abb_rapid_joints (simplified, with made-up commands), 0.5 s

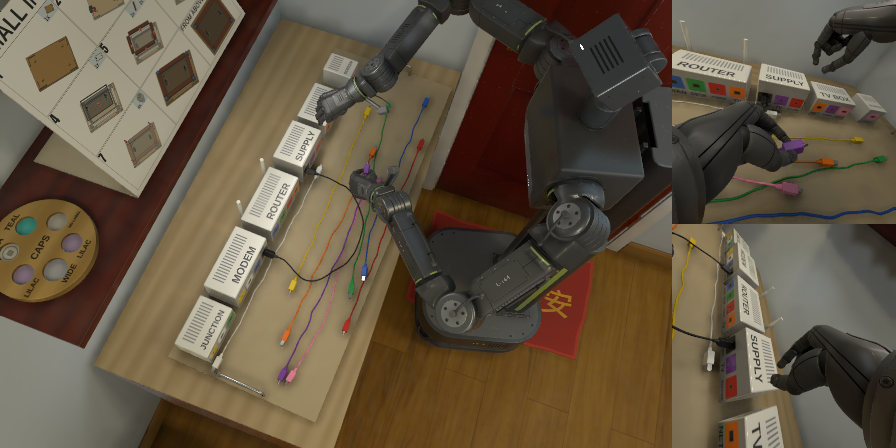R joints 91 47 -108 102 -143 37 -132, 615 -149 170, 35 -7 -93, 78 57 25, 3, tips 13 28 104, 13 51 105, 5 37 62, -8 33 55, -18 33 50. L joints 43 34 -66 105 45 -39 84, 494 -42 106, -16 -79 -59, -98 7 17, 3, tips 12 -28 104, 13 -49 105, 6 -38 52, -8 -36 47, -19 -35 43. Torso joints 765. Base. Camera 548 707 1397, 1 -41 -91, -100 -8 3
T_ROB_R: MoveAbsJ [91.0,46.9,-107.5,102.3,-143.4,36.6,-131.8], v10, fine, tool0;
T_ROB_R: g_MoveTo 3.5;
T_ROB_R: Set_thumb [12.5,27.7,104.4];
T_ROB_R: Set_index [13.3,50.7,105.1];
T_ROB_R: Set_middle [5.2,36.8,62.2];
T_ROB_R: Set_ring [-8.3,33.5,55.3];
T_ROB_R: Set_little [-18.2,32.8,50.2];
T_ROB_L: MoveAbsJ [43.4,33.5,-66.1,104.7,44.6,-39.3,83.8], v10, fine, tool0;
T_ROB_L: g_MoveTo 3.4;
T_ROB_L: Set_thumb [12.3,-27.7,104.2];
T_ROB_L: Set_index [13.2,-49.2,105.2];
T_ROB_L: Set_middle [5.7,-38.1,52.4];
T_ROB_L: Set_ring [-8.3,-35.5,47.0];
T_ROB_L: Set_little [-18.6,-34.8,43.1];
Set_torso [764.7];
Set_base [0.0,0.0,0.0];

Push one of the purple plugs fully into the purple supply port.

T_ROB_R: MoveAbsJ [90.8,43.8,-108.5,94.6,-139.9,32.2,-135.2], v80, fine, tool0;
T_ROB_R: g_MoveTo 3.4;
T_ROB_R: Set_thumb [12.8,27.6,104.4];
T_ROB_R: Set_index [13.3,50.4,105.2];
T_ROB_R: Set_middle [5.0,36.9,61.3];
T_ROB_R: Set_ring [-8.2,33.6,54.9];
T_ROB_R: Set_little [-17.3,32.9,49.7];
T_ROB_L: MoveAbsJ [40.3,28.4,-61.2,102.1,38.0,-45.5,97.8], v50, fine, tool0;
T_ROB_L: g_MoveTo 0.0;
T_ROB_L: Set_thumb [15.3,-52.7,93.2];
T_ROB_L: Set_index [18.4,-23.9,92.1];
T_ROB_L: Set_middle [5.7,-38.1,53.4];
T_ROB_L: Set_ring [-8.4,-35.6,46.7];
T_ROB_L: Set_little [-18.3,-34.9,43.2];
Set_base [0.1,0.0,0.0];
